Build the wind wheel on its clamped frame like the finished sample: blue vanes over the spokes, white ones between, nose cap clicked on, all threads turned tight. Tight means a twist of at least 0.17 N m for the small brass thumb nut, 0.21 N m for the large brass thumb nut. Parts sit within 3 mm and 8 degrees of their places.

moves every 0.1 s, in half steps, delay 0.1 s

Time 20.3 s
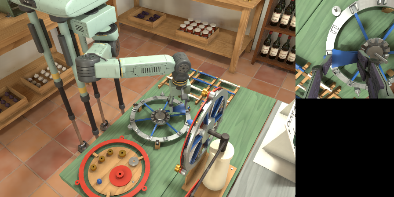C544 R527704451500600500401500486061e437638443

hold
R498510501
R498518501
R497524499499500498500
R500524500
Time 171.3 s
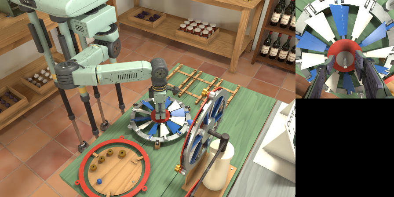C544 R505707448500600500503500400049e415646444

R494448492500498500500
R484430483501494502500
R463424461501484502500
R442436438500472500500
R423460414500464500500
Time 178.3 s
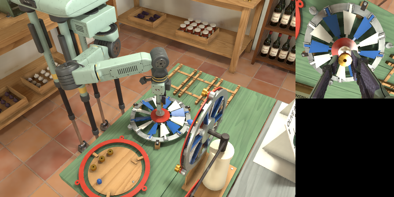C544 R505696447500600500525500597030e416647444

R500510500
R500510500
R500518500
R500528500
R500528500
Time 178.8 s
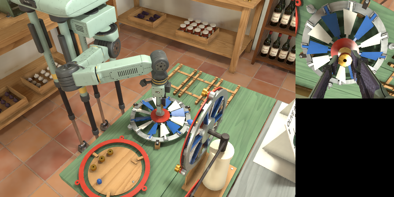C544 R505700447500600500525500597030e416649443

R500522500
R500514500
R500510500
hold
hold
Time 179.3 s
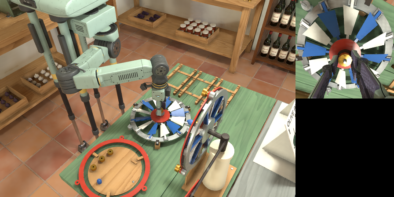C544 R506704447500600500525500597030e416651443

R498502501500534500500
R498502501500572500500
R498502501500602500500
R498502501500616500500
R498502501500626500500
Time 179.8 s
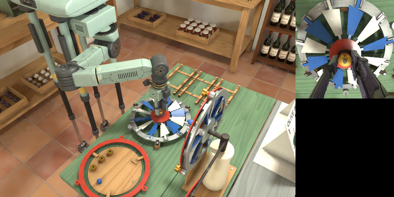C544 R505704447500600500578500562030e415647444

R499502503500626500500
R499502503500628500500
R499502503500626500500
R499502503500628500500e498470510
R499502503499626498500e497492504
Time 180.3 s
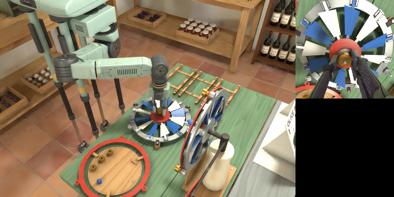C544 R505704447500600500594500467030e415640446

R499502503499626498500
R501502502500626500500e498508496
R501502502502628499500
R501502502501626497500e496510497
R501502502499624498500e500502500
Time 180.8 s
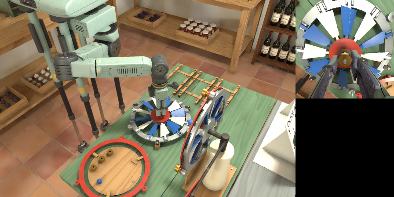C544 R505704447500600500500500400030e415638447

R501502502500626500500e500498500
R501502502500628500500e502500499
R501502502500628500500
R500502500502628499500e499508498
R500502500499626498500e499506498
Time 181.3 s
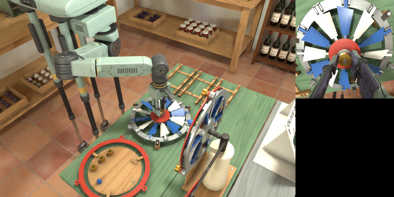C544 R505704447500600499416499446030e415637447

R500502500499628498500e500514496
R500502500501624497500e497504499
R500502500502614499500
R500500500502598499500e498498501
R500500500500568500500e497516495
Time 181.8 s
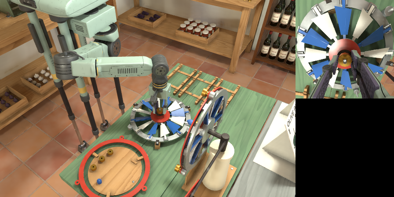C544 R506704447500600500416500555030e415637447

R500502500500542500510
R500502500500520500508
R500502500500508500500
hold
hold
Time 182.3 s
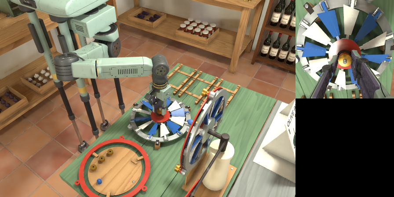C544 R506705447500600500429500570037e416639446

hold
R500498500500494500500
R500498500500464500500
R500500500500430500500
R500502500500404500500e499536489
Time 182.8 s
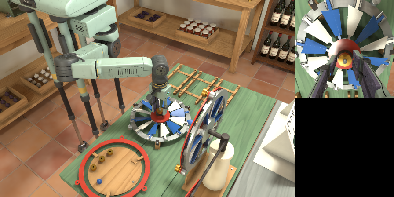C544 R505704447500600500414500551038e415641446

R500500500500388500500
R500500500500382500500
R500500500500378500500
R501500502500380500500
R500500500498378501500
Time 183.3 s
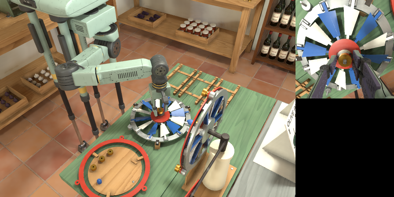C544 R505704447500600500412500452038e415649443

R500500500498380501500e505532493
R498500501501380502500
R500502500501380502500
R500500500500382500500
R500500500500380500500e498496501
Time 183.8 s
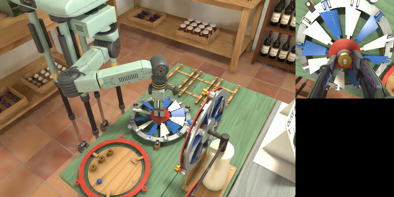C544 R505704447500600500490500401038e416656442

R500500500500380500500
R499500498498382501500
R500500500498380501500
R500500500501378502500e503490501
R500500500501380502500e499480503
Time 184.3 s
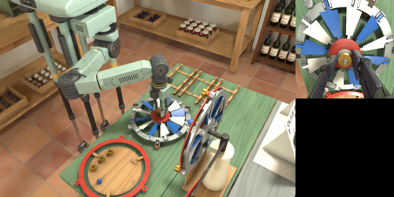C544 R505704448500600500588500452038e416657442

R500500500500378500500
R500500500500380500500
R500500500500380500500e498496501
R500500500500380500500e499486503
R498500501498380501500
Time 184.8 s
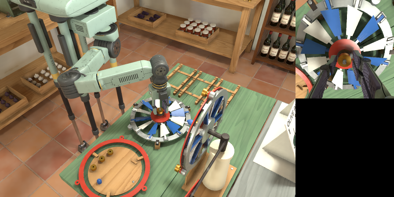C544 R505704447500600500584500554038e416656442

R500500500498384501500
R500500500500404500500
R500500500500430500482
R500500500500460500500
hold
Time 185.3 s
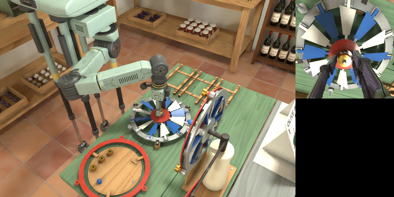C544 R505704448500600500525500597035e416659442

hold
hold
hold
hold
hold
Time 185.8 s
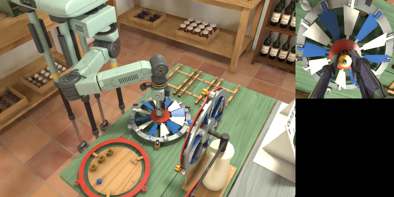C544 R505704447500600500525500597030e416659442

R501500502500536500500
R501500502500572500500
R501500502500602500500
R501500502500618500500
R501500502502628499500
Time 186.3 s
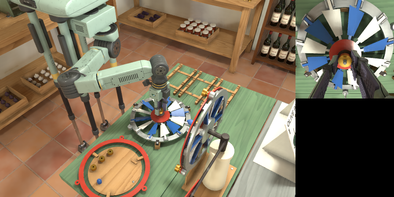C544 R505704447500600500578501562030e416655442

R502500499501626497500
R502500499499624498500
R500500500499628498500
R500500500499626498500
R500500500499626498500
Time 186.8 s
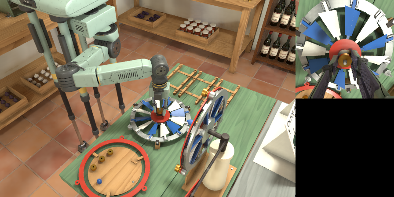C544 R505704448500600500595500468030e415649443

R500500500499628498500
R500500500499626498500
R500500500500626500500
R500500500500626500500
R498500501500626500500e497490504
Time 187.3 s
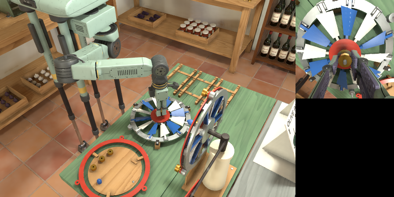C544 R506704447500600500500500400030e415639446

R498500501500624500500
R498500501500626500500e498496501
R498500501500628500500e500500500
R498500501500626500500e498498501
R498500501500628500500e499506498
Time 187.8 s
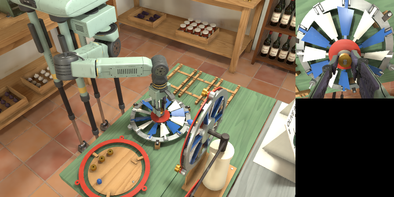C544 R506705447500600500415500447030e415638447

R498500501500626500500
R499500503500622500500e498510496
R499500503500614500500e498510496
R499500503502596499500
R499500503502572499500
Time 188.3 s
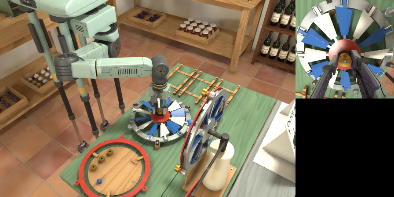C544 R505705447500600500416500554030e415638447

R499500503500544500510
R499500503500520500508
hold
hold
R500500500500494500500
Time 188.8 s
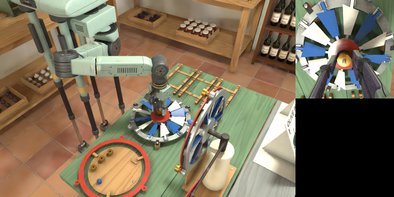C544 R505705448500600500428500570038e415636447

R500500500500466500500
R500500500500430500500
R502500499500402500500
R502500499500388500500
R500502500500384500500e501542488
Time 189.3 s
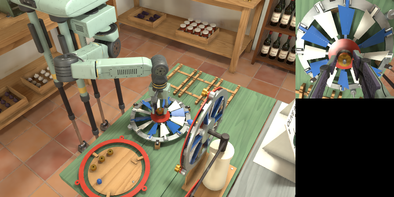C544 R505705447500600500403500525038e415640446

R500500500500378500500
R500500500500380500500
R500500500498380501500
R500502500498380501500
R500500500499378503500
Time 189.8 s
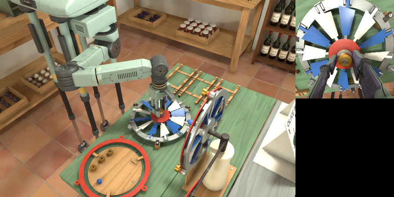C544 R505705447500600500432500427038e415649444

R500500500501378502500
R500500500501378502500
R500500500500378500500
R500500500500380500500
R500500500500380500500e502504499
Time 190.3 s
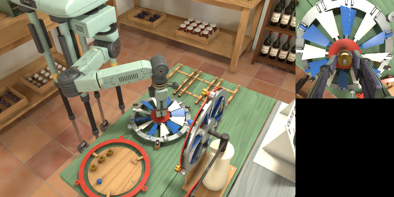C544 R505705447500600500531500405038e416655442

R500500500500378500500e501490502
R500500500498380501500
R498500501498378501500
R500500500501382502500e500496500
R500500500501382502500e501486502
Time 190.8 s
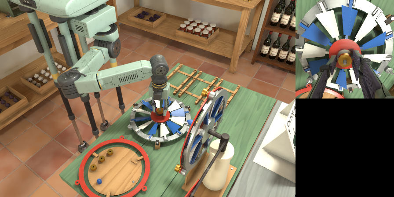C544 R505705447500600500600500494038e416656442

R500500500500382500500
R500500500500376500500
R500500500500378500500e498496501
R500500500500384500500e499484503
R500500500498404501500
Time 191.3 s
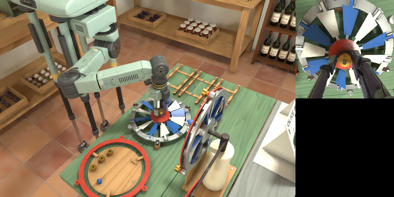C544 R505705447500600500563500577038e416657442

R500500500498428501482
R500500500500462500500
hold
hold
hold
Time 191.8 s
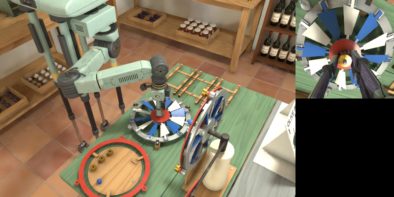C544 R505705447500600500525500597031e416657442

hold
hold
hold
R501500502500534500500
R501500502500572500500
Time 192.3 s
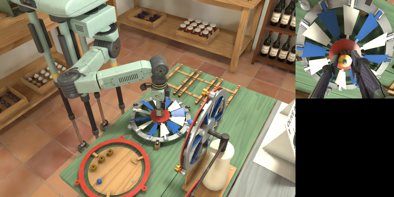C544 R505705447500600499532500595030e416656442

R501500502500602500500
R501500502502620499500
R501500502502626499500
R501500502500628500500
R501502502499626498500
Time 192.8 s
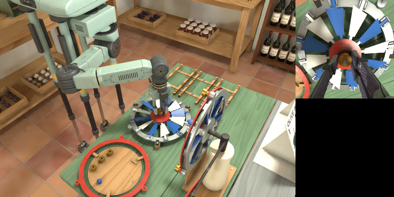C544 R505705447500600500597501523030e416650443

R500502500499626498500
R500502500499626498500
R500502500501628497500
R500502500499628498500
R500500500499628498500
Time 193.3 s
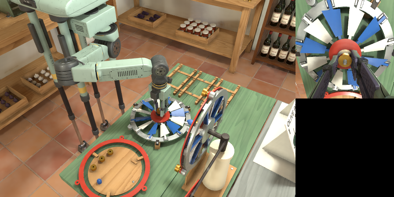C544 R505705447500600500563500422030e415641446

R500500500500626500500e498484505
R500500500500626500500e499492503
R500500500499628498500e498498501
R500500500499628498500e497504499
R498500501500626500500
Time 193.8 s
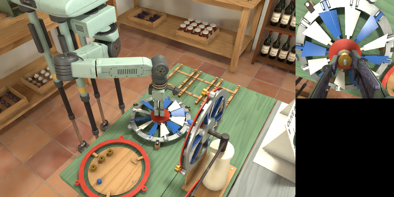C544 R506705447500600500467500406030e415638447

R498500501500624500500e500500500
R498500501500628500500e500498500
R498500501500628500500e499506498
R498500501502628499500e500502500
R498500501502626499500
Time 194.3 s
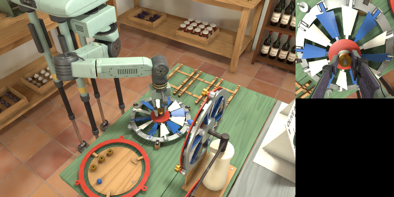C544 R506705447500600500400500500030e415639446

R498500501499612498500e496502500
R499500503499598498500e499508498
R499500503500570500500
R499500503502546499510
R499500503502520499508
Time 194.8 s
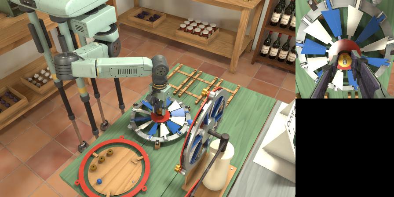C544 R505705447500600500427500568032e415637447

hold
hold
R499500498500494500500
R499500498500466500500
R500500500500432500500
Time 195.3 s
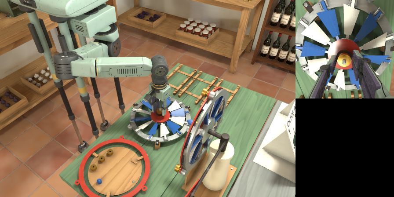C544 R505705447500600500423500563038e415638447

R502500499500402500500e501536488
R500502500500388500500
R500500500498380501500
R501500502498378501500
R500500500500378500500
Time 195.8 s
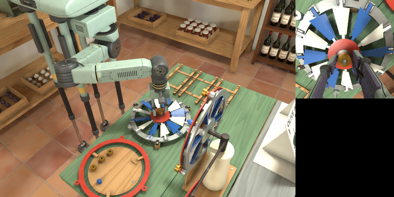C544 R505705447500600500402500483038e415645445

R500500500500378500500
R500500500500380500500
R501500502500380500500
R500500500499380503500e507534492
R500502500499378503500
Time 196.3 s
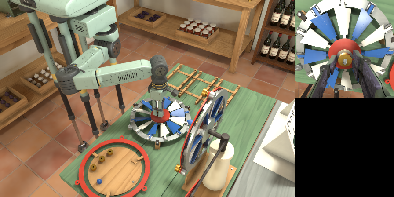C544 R505705448500600500469500405038e415652443

R502502499500380500500
R500500500500378500500e502508499
R500500500500378500500e495486503
R500500500498378501500
R499500498501380502500
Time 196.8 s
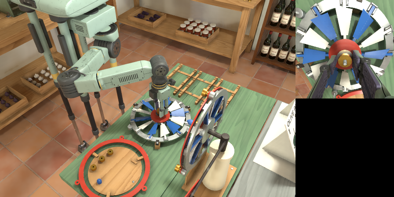C544 R505705447500600500576499435038e416656442

R500500500501380502500
R500500500500378500500e501490502
R500500500500380500500
R499498498498378501500
R500500500500380500500e499514498
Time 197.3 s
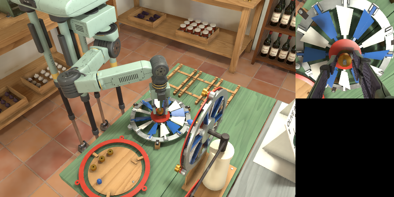C544 R505705447500600500597500525038e416656442

R500502500500380500500e497482504
R500500500500386500500
R500500500498406501500
R500500500500428500482
R500500500500460500500
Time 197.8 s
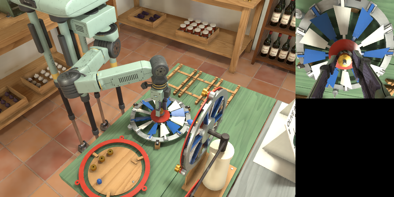C544 R505705447500600500531500595038e416657442

hold
hold
hold
hold
hold
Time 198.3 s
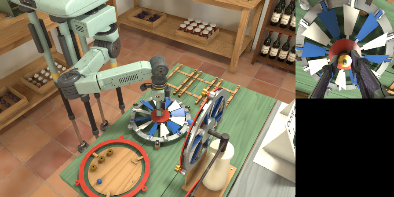C544 R505705447500600500525500597030e416658442

hold
R501500502500534500500
R501500502500572500500
R501500502500602500500
R501500502500618500500
